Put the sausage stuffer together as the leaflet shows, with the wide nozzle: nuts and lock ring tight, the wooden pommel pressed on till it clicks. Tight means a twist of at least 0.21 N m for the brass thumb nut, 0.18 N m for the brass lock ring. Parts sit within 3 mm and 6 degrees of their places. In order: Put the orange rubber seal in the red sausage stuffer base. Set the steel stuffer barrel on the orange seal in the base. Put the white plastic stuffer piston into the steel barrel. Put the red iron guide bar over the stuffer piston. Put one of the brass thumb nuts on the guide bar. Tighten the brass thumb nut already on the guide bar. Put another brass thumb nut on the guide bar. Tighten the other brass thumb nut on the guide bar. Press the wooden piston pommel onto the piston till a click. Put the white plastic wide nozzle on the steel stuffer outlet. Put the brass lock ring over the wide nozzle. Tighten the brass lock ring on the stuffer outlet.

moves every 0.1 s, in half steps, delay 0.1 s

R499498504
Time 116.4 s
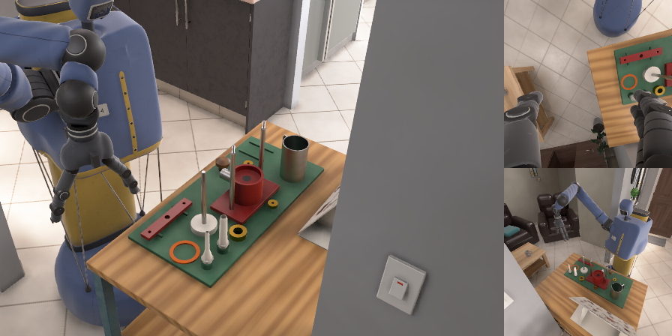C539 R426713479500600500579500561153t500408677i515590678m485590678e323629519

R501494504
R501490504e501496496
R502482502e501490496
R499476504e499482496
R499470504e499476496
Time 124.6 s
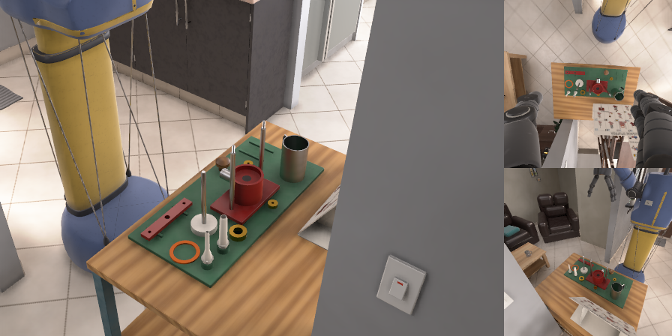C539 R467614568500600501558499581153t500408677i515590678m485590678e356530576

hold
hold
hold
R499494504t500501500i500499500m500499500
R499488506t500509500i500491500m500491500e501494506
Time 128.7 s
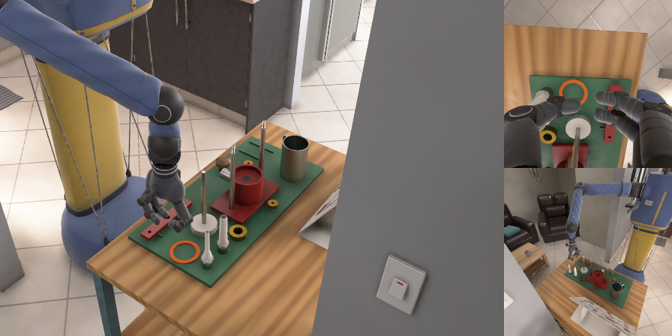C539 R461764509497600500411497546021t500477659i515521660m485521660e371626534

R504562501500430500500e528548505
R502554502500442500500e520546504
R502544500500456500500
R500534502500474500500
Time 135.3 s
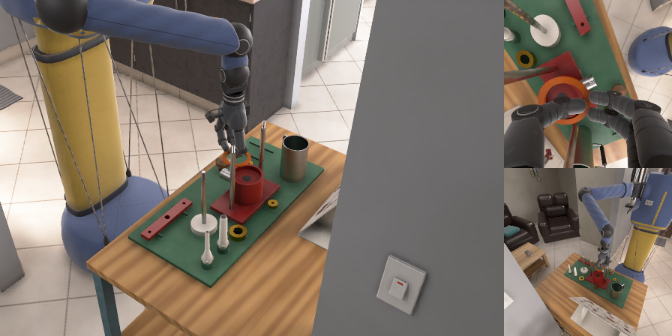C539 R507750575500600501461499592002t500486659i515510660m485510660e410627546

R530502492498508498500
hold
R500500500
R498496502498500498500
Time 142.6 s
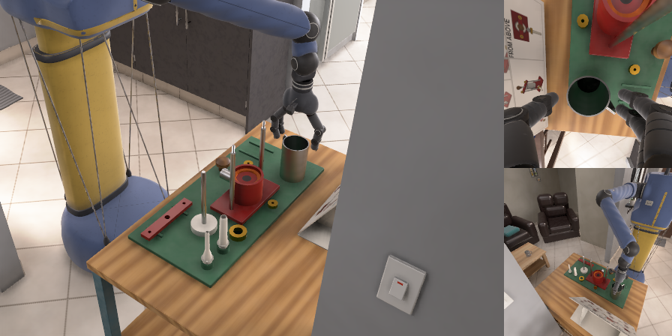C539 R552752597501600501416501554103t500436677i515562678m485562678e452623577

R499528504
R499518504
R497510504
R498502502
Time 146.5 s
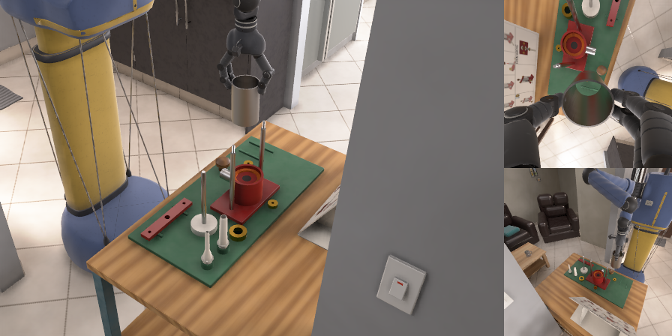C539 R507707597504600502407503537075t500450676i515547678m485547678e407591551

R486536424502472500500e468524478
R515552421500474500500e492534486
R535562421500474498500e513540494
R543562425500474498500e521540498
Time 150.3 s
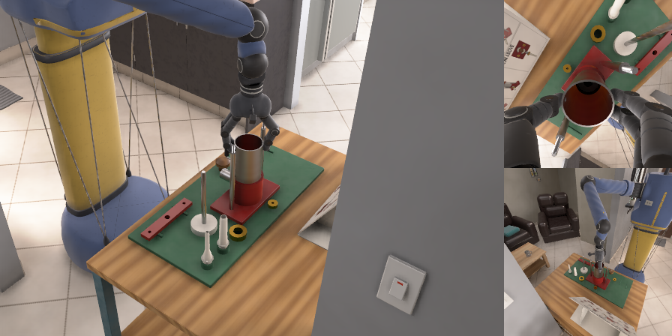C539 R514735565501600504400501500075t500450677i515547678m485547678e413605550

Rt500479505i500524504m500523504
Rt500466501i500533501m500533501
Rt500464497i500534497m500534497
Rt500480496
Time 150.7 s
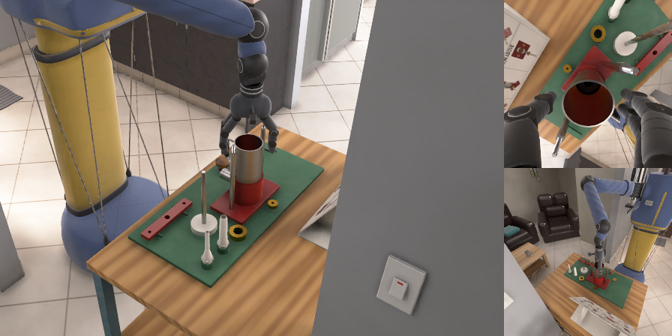C539 R514735565501600504400501500138t500419680i515579681m485579681e414605550

Rt500491498i500512497m500512497
Rt500496499
Rt500496499
Rt500497499
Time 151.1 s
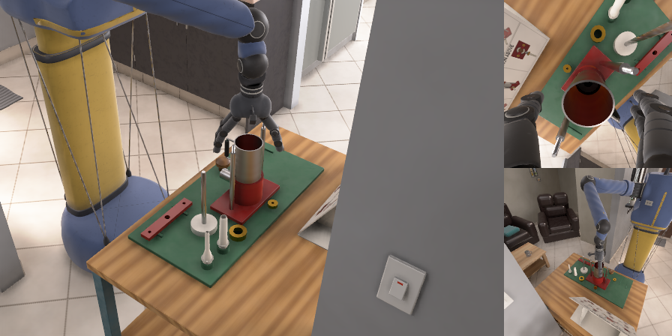C539 R514735565501600504400501500153t500409677i515590678m485591678e414605550

R499494504t500508499i500491500m500491500
R499486504t500512500i500488500m500488500
R498474502498498500500t500511500i500489500m500489500
R494460499496498497500t500509500i500489500m500489500
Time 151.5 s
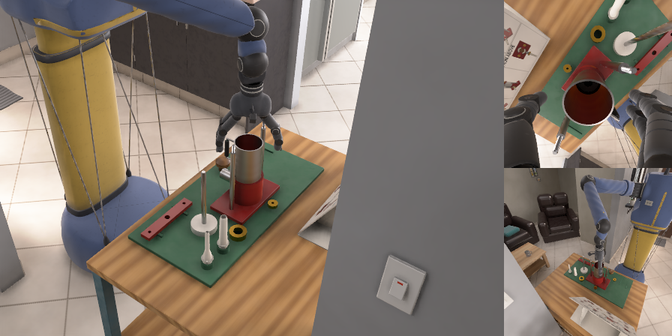C539 R514733565501600503400501499137t500419677i515579678m485579678e413604550

R481450490489494494500t500507500i500489500m500489500
R466442475481488490500t500506500i500489500m500489500
R450442462470480484500t500506500i500489500m500489500e430448483
R435446447461476480500t500507500i500489500m500489500e402466469
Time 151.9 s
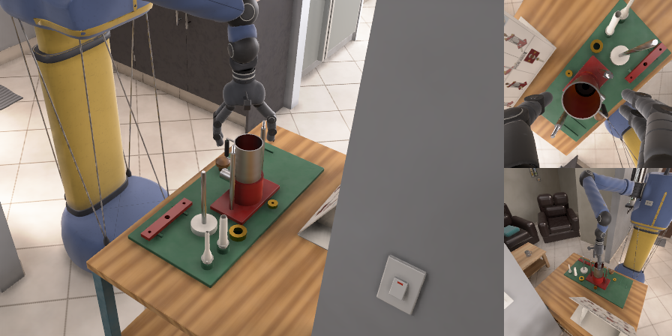C539 R508722559509599491401508490116t500428677i515565678m485566678e402595548

R424450439453472479500t500507500i500489500m500489500e384494459
R419454432449470478500t500508500i500489500m500489500
R423462434445470479500t500509500i500489500m500489500e384516466
R430476442444474483500t500509500i500488500m500488500e397542466
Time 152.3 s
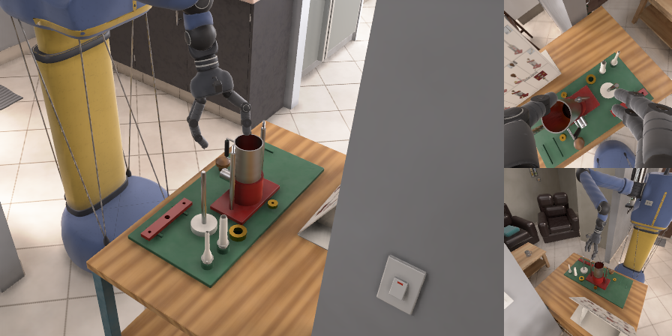C539 R492713544529587461408515465092t500437677i515552678m485552678e376594540

R442500452442476485500t500509500i500488500m500488500e417568468
R459530468443478487500t500509500i500488500m500488500e440588472
R474554485449482488500t500509500i500488500m500488500e472592478
R487564495461488491500t500511500i500487500m500488500e494572487
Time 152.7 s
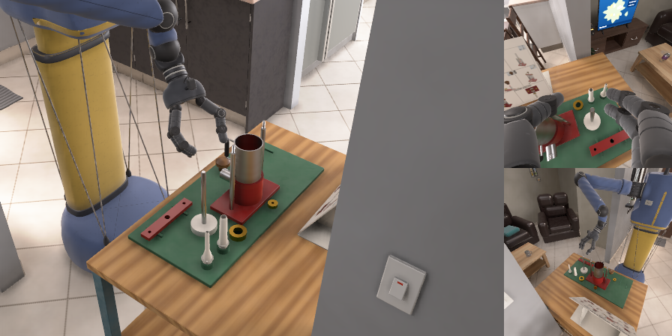C539 R483717535545564437416506446067t500449677i515537678m485538678e364609535

R495556503474492495500t500512500i500489500m500489500e502552492
R498538508486496497500t500512500i500494500m500494500e493548493
R498518508t500513500i500497500m500496500e483536495
Rm500499500
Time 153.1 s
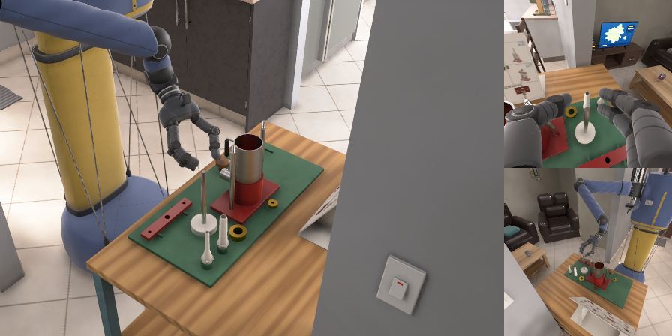C539 R483726535548555432418501443042t500463677i515528678m485528678e364618533

Rt500507498i500494498m500494498
Rt500504500i500499500m500499500
Rt500506498i500496499m500496499
Rt500511497i500493498m500493498
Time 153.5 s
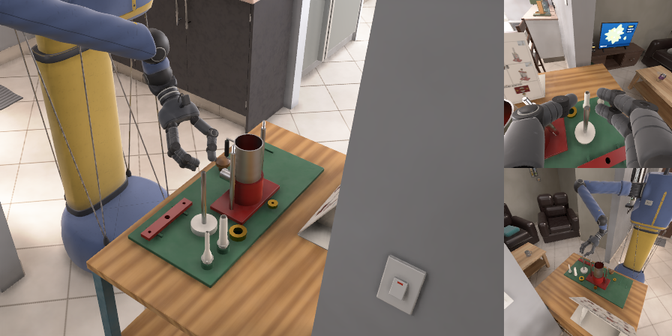C539 R482726535548555432418501443031t500471676i515525678m485525678e364618533

Rt500501500i500502500m500502500
R501496506m500504501
Rt500495502
hold
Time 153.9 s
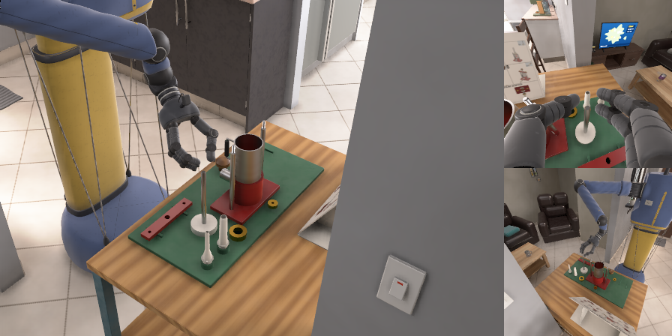C539 R483726535549555432418501443030t500473676i515526678m485526678e364618533

hold
R502506502498500500500e490514498
R502518498e483532495
R500536498e479544494
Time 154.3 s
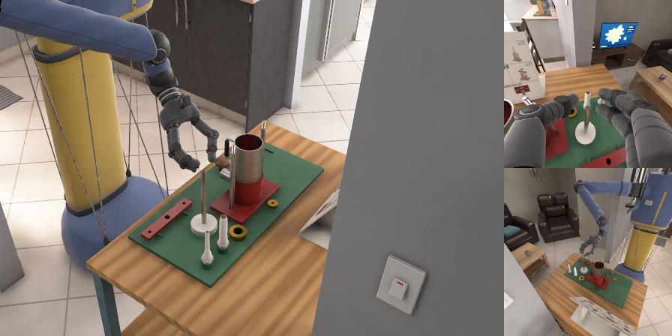C539 R483728534548554431418501443032t500472677i515526678m485526678e363621533

R500548498e487538495
R502552502
R501548506
R498530508e494516497
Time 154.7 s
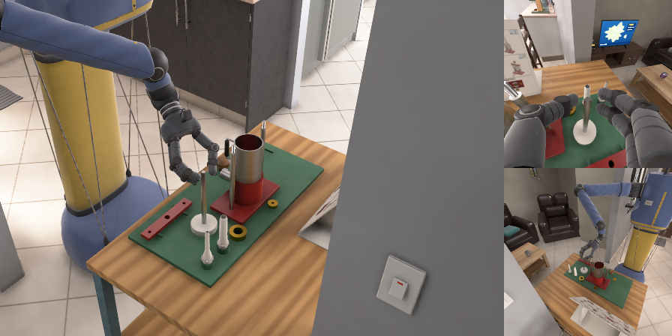C539 R483739533548554431418501443032t500472677i515526678m485526678e364628533

R498514508e488514500
R499504506e490506500
Re494500499
hold
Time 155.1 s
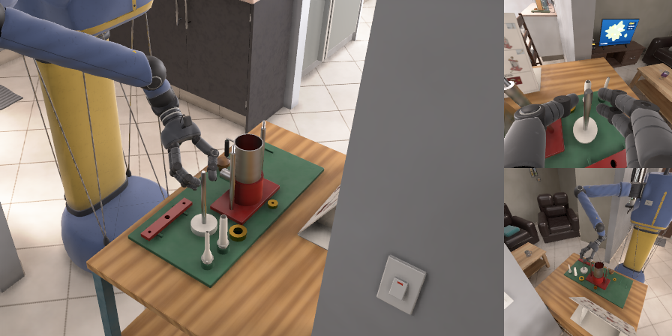C539 R483741534549554431418501443032t500472677i515526678m485526678e362631532

hold
Rt500504500i500497500m500496500
R499496504t500512500i500489500m500488500
Rt500512500
Rt500501500i500497500m500498500
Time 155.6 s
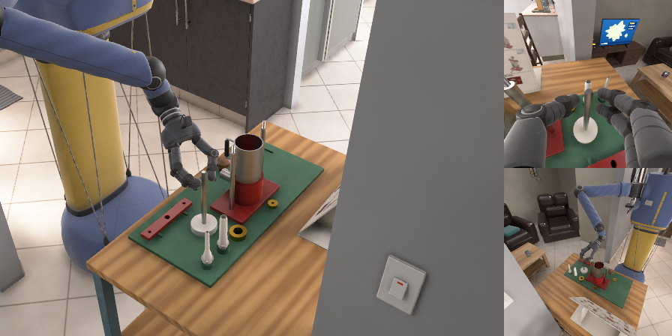C539 R483742534549554431418501443018t500480677i515520678m485519678e362631532

Rt500503498i500498499m500498499
Rt500507497i500496498m500495498
Rt500513495i500491497m500490497
hold
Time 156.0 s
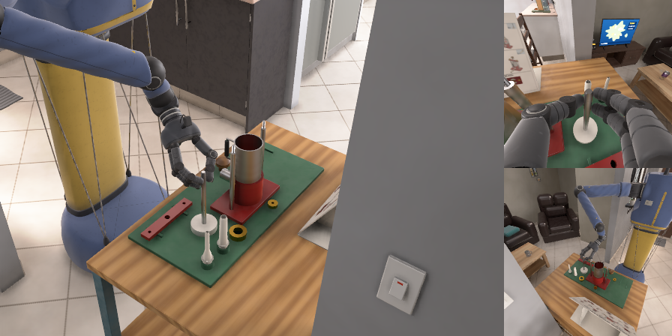C539 R483742534549554431418501443009t500484675i515515676m485516677e362631532

Rt500509497i500495499
hold
hold
Rm500491497
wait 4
R497496504
hold
R499496504
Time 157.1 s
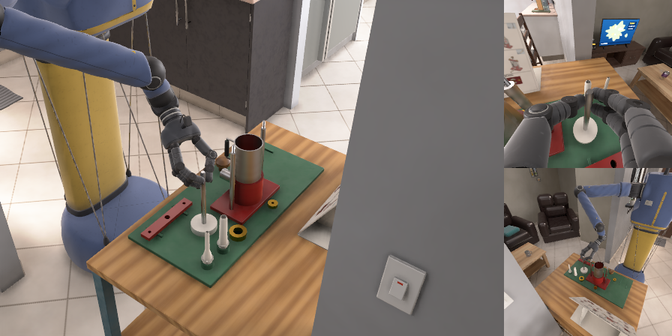C539 R483742534549554431418501443007t500485676i515514677m485515678e362631532

hold
hold
R499490504
R499480504
R501462504
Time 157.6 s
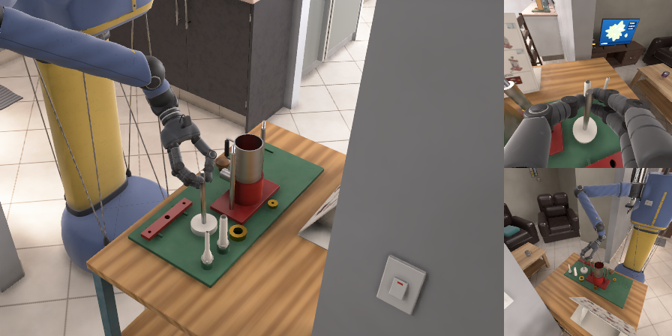C539 R483740533549554431418501443007t500485676i515514677m485515678e361630532

R503444505
R507420503t500510497i500494498
R512400502e496464501
R516384501e502456500
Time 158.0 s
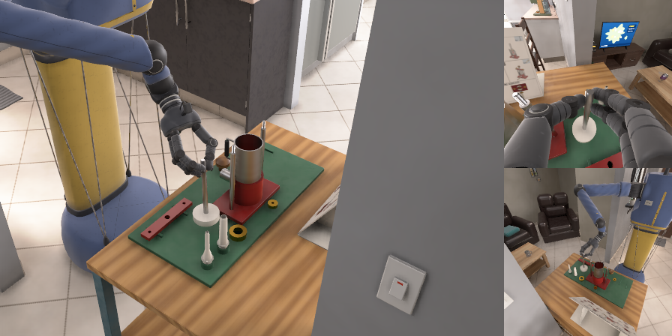C539 R484726533549554432418501442007t500486676i515514677m485516678e359626532

R520374500498502498500e503444505
R521374498
R523370498
R520372500
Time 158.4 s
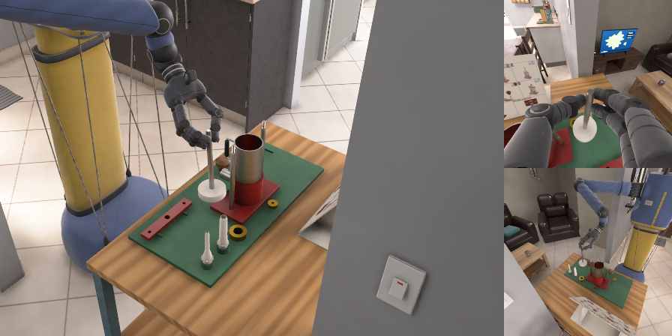C539 R488700532550554432418502442007t500486676i515514677m485516678e360614533

R520370500498502500500e502438511
R522374502e504442511
R527380509e512446512
R536406525498502498500e532450514
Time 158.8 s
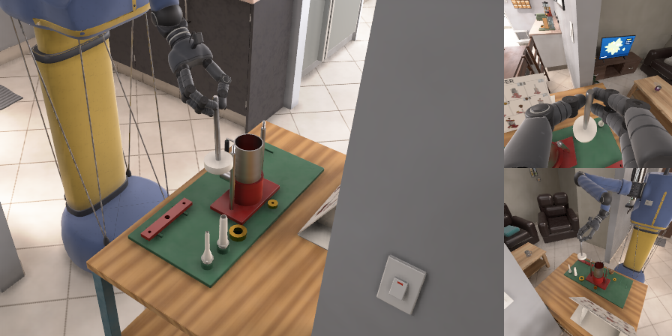C539 R492678532550553431418502442007t500486676i515514677m485516678e361604535

R545430539e556426527
R560456560e583426534
R569474578e605444538
R569494588e613442548
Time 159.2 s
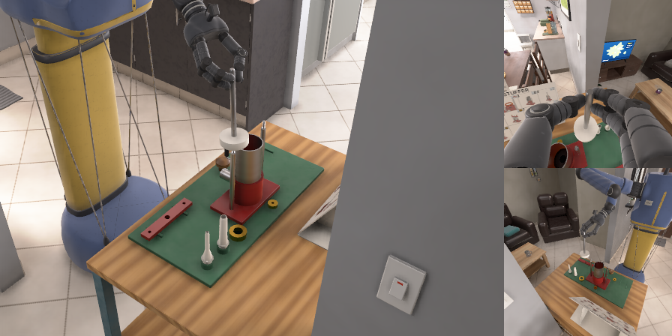C539 R505665543550552431418503443007t500486676i515514677m485516678e379586543

R561506587498500498500e608444555
R541526583e601444560
R518544575e593436569
R499554561e580436572
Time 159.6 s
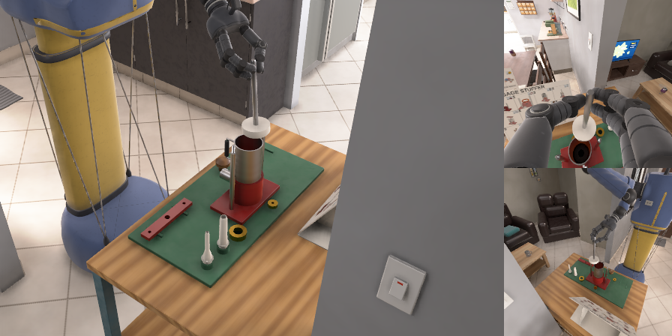C539 R515671559551551431418504443007t500486676i515514677m485515678e402572557

R487560548e566462557
R486546532e542496526
R490530520e522512504
R494514509e507514495
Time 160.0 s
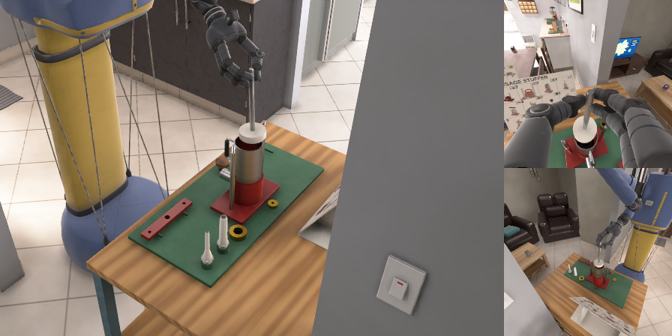C539 R513682566551551431418504443007t500486676i515514677m485516678e413567566

hold
hold
R498494508
hold
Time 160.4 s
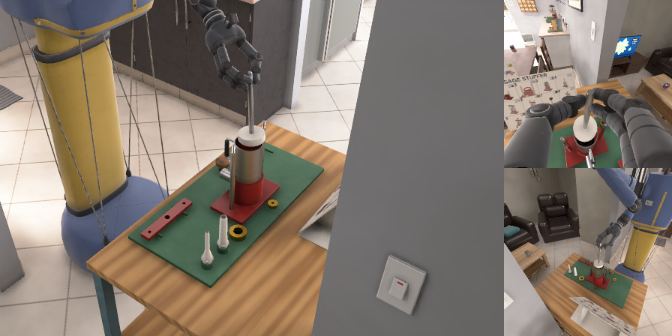C539 R512683567551552431418503443007t500486676i515514677m485516678e414567566

R499498506
R499502506498500500500
R500506510496500499500e518502512
R500508512496500501500e528492524
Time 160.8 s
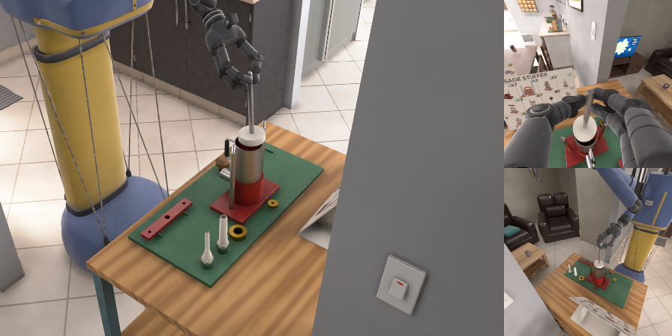C539 R512684567551551430418503443007t500486676i515514677m485516678e416567568

R499506514496500501500e526488525
R498506512e519490520
R494506509e512496512
R490502508e504502503
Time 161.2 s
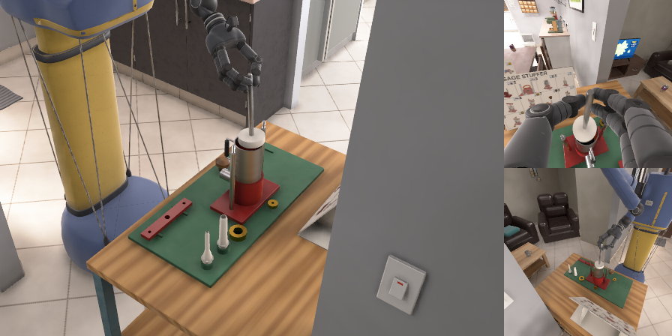C539 R512686569550550429418501443007t500486676i515514677m485515678e421564573

R488498508
R488496510
R494498509
R501500506502502502500
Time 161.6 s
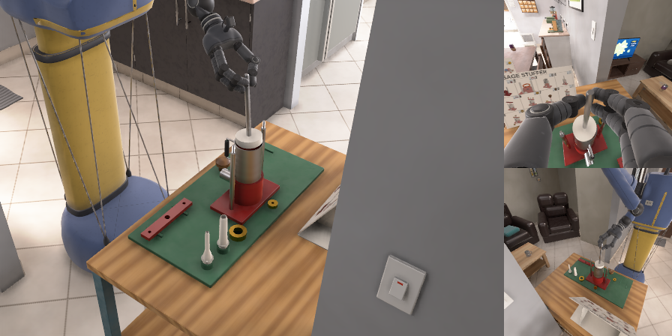C539 R510687570550550430418502443007t500486676i515514677m485516678e421564574

R506502503501502504500
R508502500503500505500
R509504498503498505500
R507502495503500505500
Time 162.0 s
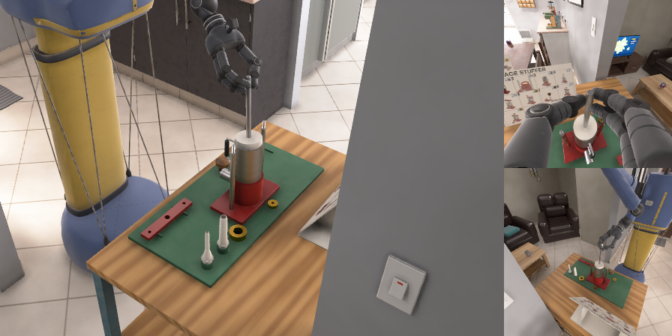C539 R512688569548553430418500443007t500486676i515514677m485516678e420565572

R507502497504500503500
R506502499502500502500
R504500503
hold
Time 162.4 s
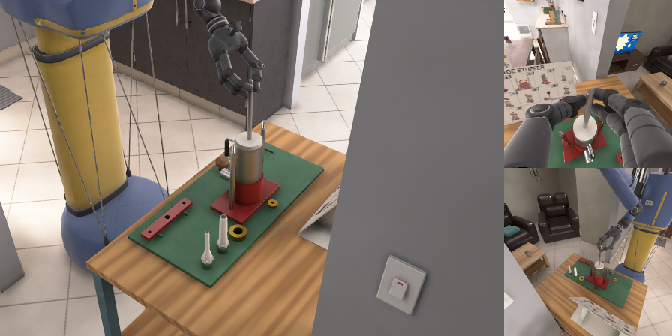C539 R513690568547555431418499443007t500486676i515514677m485516678e420566571

hold
hold
hold
hold
R500500502
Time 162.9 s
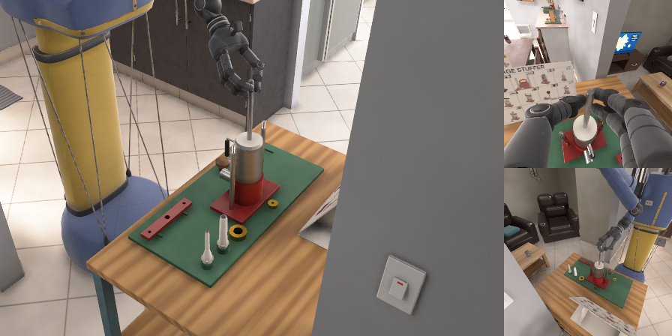C539 R513690568547555431418499443007t500486676i515514677m485516678e420566571

R500506502502500500500
R500518502
R502530502502500502500
R502546502
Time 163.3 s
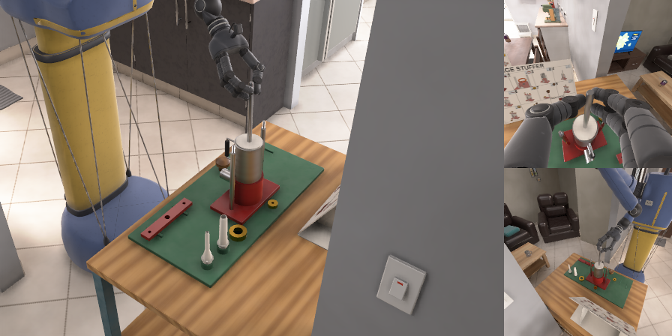C539 R514693567547556432418499443007t500486676i515514677m485516678e421569570

R501556504e522542490
R499562504e524546490
R499562506e526550491
R497560504e522550490
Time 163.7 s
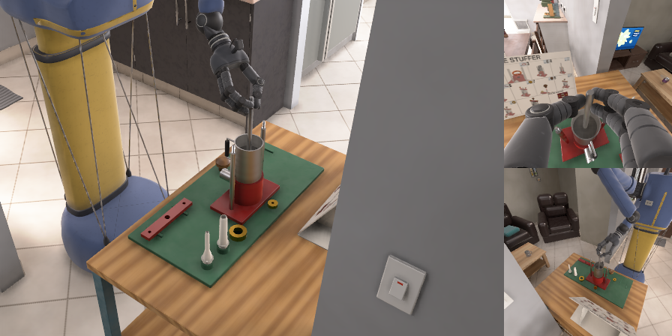C539 R514706567546557432418499443007t500486676i515514677m485516678e427578569

R497556504e518548489
R499542506e512538490
R499530506e508530491
R499516506e503518493
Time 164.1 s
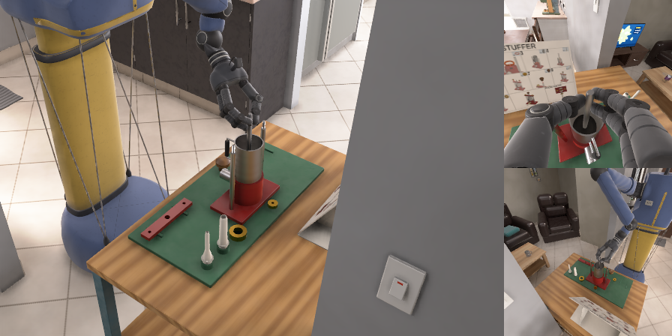C539 R514716567546557432418499443007t500486676i515514677m485515678e431584569

R499506504e499510494
R499500504e495506493
Re493506493
hold
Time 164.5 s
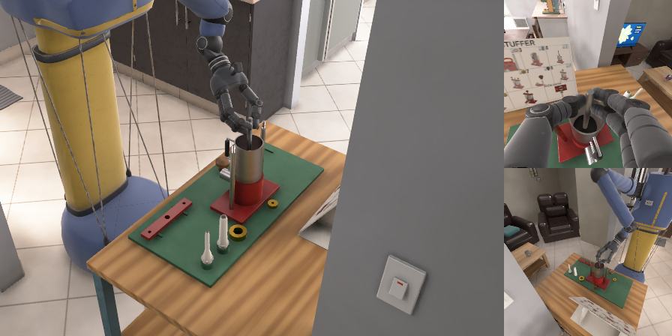C539 R514719567546557432418499443007t500486676i515514677m485516678e432586569

hold
Rt500507497i500496499m500493498
R499500504500500500500t500502499i500498499m500498499
Rt500499500i500501500m500501500
Rt500498500i500502500m500502500
Rt500497500i500503500m500503500
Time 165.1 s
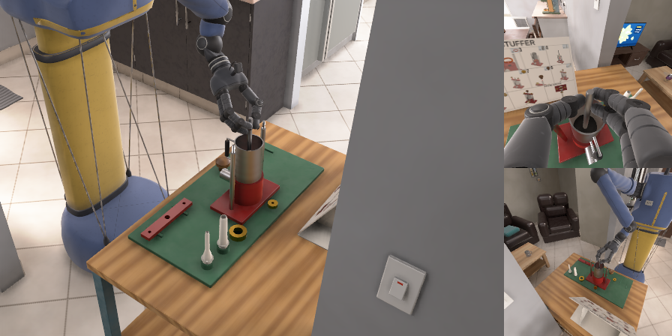C539 R514719567546557432418499443010t500484677i515515677m485517678e432587569

Rt500496500i500504500m500504500
Rt500488500i500513500m500511500
Ri500510500m500509500
Rm500506500
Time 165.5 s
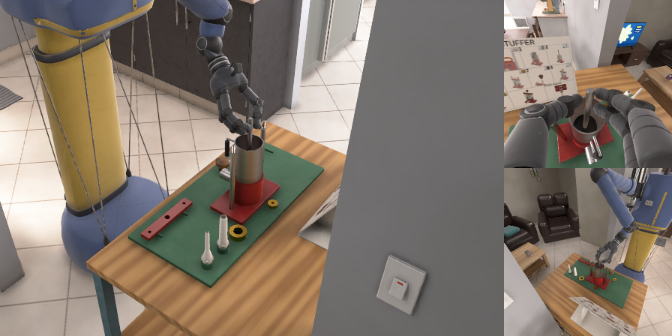C539 R514720567546557432418499443030t500474677i515525677m485526678e432587569

Ri500502501
R499496504
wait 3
R494492509t500493500i500507500m500507500
R486486518502500500500
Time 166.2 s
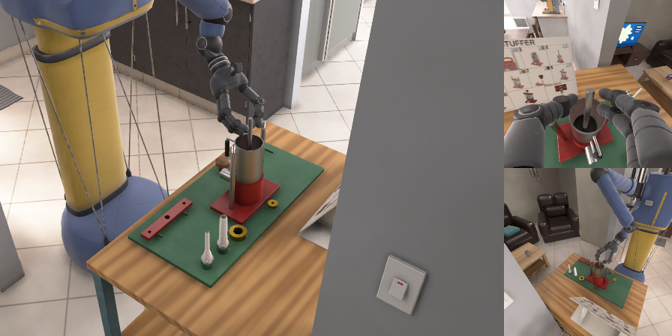C539 R514719567546557432418499443037t500470677i515529678m485529678e432586569

R473486525506504499500
R456490528513508498500
R430506525525516497500e450496464
R411522518536524495500
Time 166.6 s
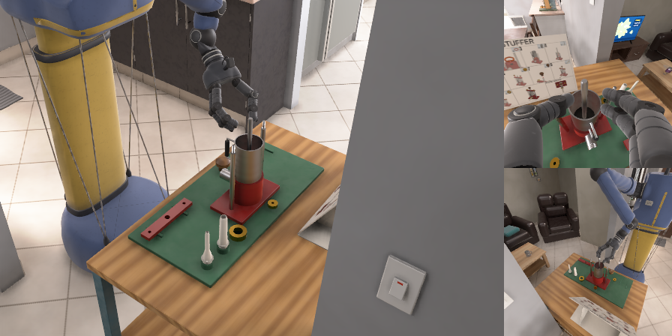C539 R504718572543563435415506448048t500464677i515534678m485534678e427584566

R404540502544530494500
R406552490548532495500
R416562472547536497500
R425572457549540499500e357562418
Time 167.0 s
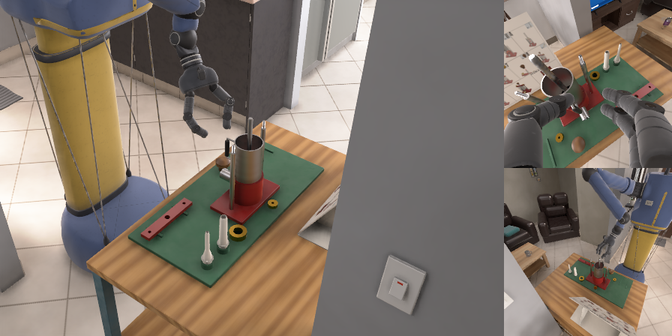C539 R485729570533580450406522474048t500464677i515534678m485534678e403591549

R434580443549542501500e364568431
R437586433548546503500e371574441
R441590428548548505500e385578452
R441590424546548507500e411572467
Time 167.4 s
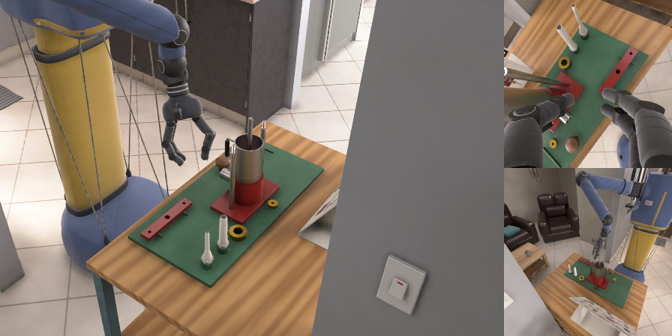C539 R473746559520593468403524510048t500464677i515534678m485534678e384601540

R443588426541548510500e434570475
R444588428538548513500e453572481
R454576440530540512500e464578485
R467564459521528508500e466584487
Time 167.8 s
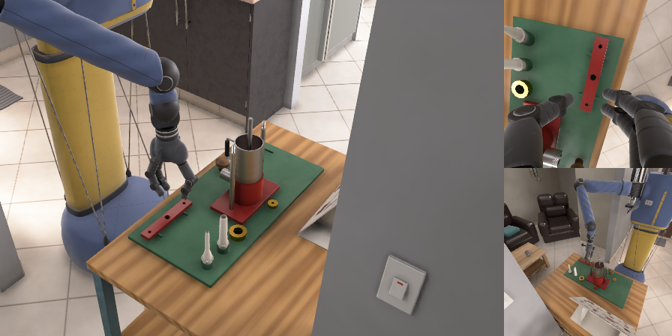C539 R460767542504600495414506550048t500464677i515534678m485534678e368619534

R478544477513518505500e477574494
R487526491e486548497
R496510499500502500500e494528499
hold
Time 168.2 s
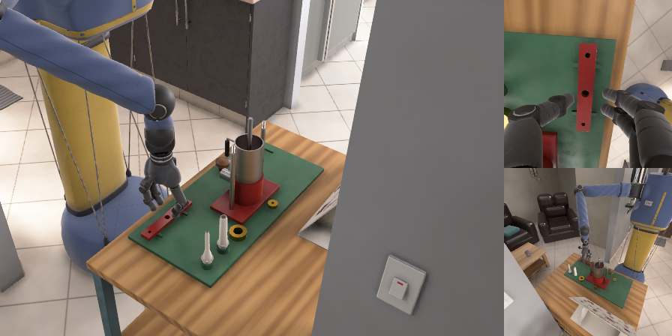C539 R456774539501600501418500557048t500464677i515534678m485534678e363630532

hold
hold
hold
hold
hold
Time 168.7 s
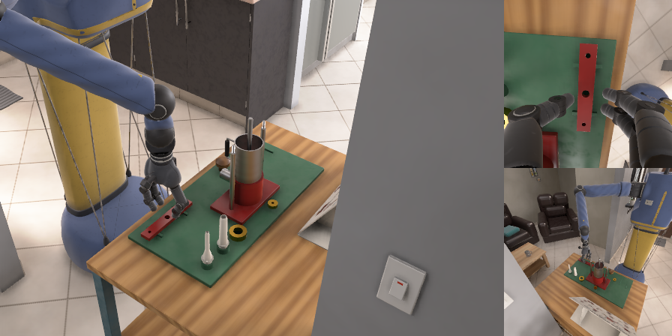C539 R457775539501600501418501557048t500464677i515534678m485534678e364630532

R500496502
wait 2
R500502500
R502510500498502502500
R502518500e510528500
R504524501e502546500
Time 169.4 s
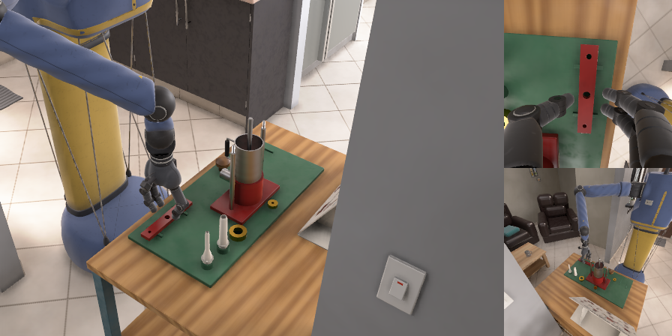C539 R457776538501600500419501558048t500464677i515534678m485534678e365632533

R500526500
R500520500
R499514504
R499506504
